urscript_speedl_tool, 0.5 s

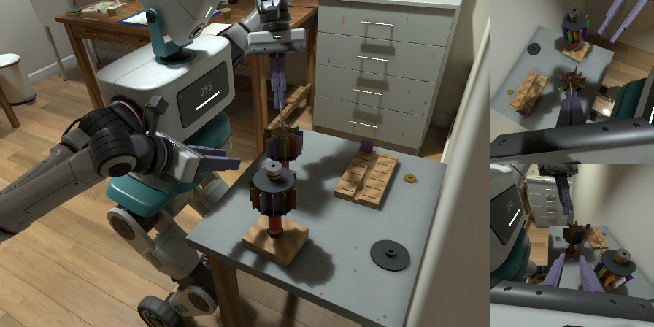R -71 468 620, 60 54 59, 70 0 -71, 36. L 52 446 797, 1 91 -42, -100 0 -4, 0. Base. Camera 652, -4 61 79, 100 7 0

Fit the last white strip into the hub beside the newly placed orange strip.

speedl(in_tool([0.000, 0.000, 0.000, 0.00, 0.00, 0.00]), a=5) # right
rq_move(184) # right
speedl(in_tool([-0.034, 0.001, 0.071, 0.01, 0.00, -0.03]), a=5) # left
rq_move(255) # left
set_base([0.000, 0.000, 0.000])
